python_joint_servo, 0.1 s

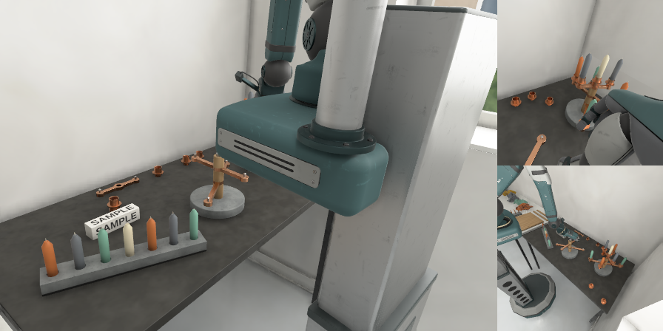R joints 32 39 134 -36 36, 473 -224 1033, 35 20 -92, 49 -87 0, 29, tips 15 16 124, 15 77 125, 6 43 74. Torso joints 840. Base. Camera -250 514 1342, 63 -66 -40, -70 -71 7
arm.servo_j([0.565, 0.675, 2.343, -0.629, 0.630])
arm.gripper.move(0.029)
arm.move_thumb(0.015, 0.016, 0.124)
arm.move_index(0.015, 0.077, 0.125)
arm.move_middle(0.006, 0.043, 0.074)
torso.move(0.840)
base.move(0.000, 0.000, 0.000)

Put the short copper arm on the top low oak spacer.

arm.servo_j([0.564, 0.674, 2.343, -0.627, 0.631])
arm.gripper.move(0.030)
base.move(0.031, 0.001, 0.099)
